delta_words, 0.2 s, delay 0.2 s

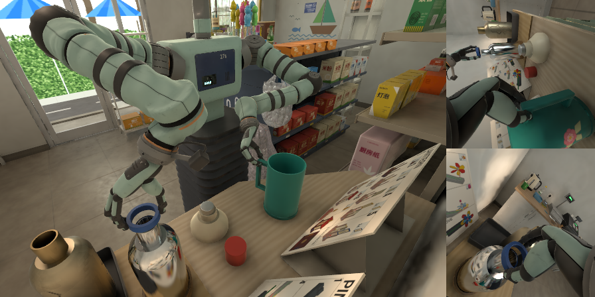R -154 289 249, 0 100 0, -89 0 -45, 50, tips 12 8 105, 18 70 105, 3 71 105. L 104 400 558, 55 70 -44, 62 0 78, 12, tips 12 -25 104, 17 -49 105, 3 -50 105. Base. Camera 559, -2 53 85, 100 4 0

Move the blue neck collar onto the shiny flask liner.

R right 3 down 4 near 2 tipaway 0 close 15t501519498i499488499m500493499 L right 0 tipaway 0 close 12t506462480i499530481m501512494 B500500500
